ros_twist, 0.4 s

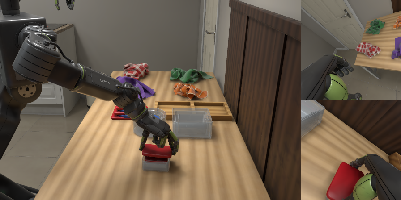R 262 -565 60, 2 4 -100, 69 -72 -1, 93, tips 15 -8 124, 24 100 126, 6 100 126, -10 43 56, -22 42 51. L 397 370 446, 0 0 -100, -100 0 0, 55, tips 15 -12 124, 21 -82 126, 4 -82 125, -12 -83 122, -27 -84 109. Base. Camera -322 -1259 591, 58 73 -37, 78 -62 0

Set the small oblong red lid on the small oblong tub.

right_twist: {linear: {x: -0.001, y: 0.000, z: -0.023}, angular: {x: 0.04, y: -0.02, z: 0.00}}
right_gripper: {position: 0.078}
right_thumb: {thumb_x: 0.003, thumb_y: -0.003, thumb_z: 0.000}
right_index: {index_x: 0.002, index_y: 0.003, index_z: -0.003}
right_middle: {middle_x: 0.000, middle_y: 0.000, middle_z: 0.000}
right_ring: {ring_x: 0.000, ring_y: 0.000, ring_z: 0.000}
right_little: {little_x: 0.000, little_y: 0.000, little_z: 0.000}
left_twist: {linear: {x: 0.000, y: 0.000, z: 0.000}, angular: {x: 0.00, y: 0.00, z: 0.00}}
left_gripper: {position: 0.055}
left_thumb: {thumb_x: 0.000, thumb_y: 0.000, thumb_z: 0.000}
left_index: {index_x: 0.000, index_y: 0.000, index_z: 0.000}
left_middle: {middle_x: 0.000, middle_y: 0.000, middle_z: 0.000}
left_ring: {ring_x: 0.000, ring_y: 0.000, ring_z: 0.000}
left_little: {little_x: 0.000, little_y: 0.000, little_z: 0.000}
cmd_vel: {linear: {x: 0.000, y: 0.000}, angular: {z: 0.000}}
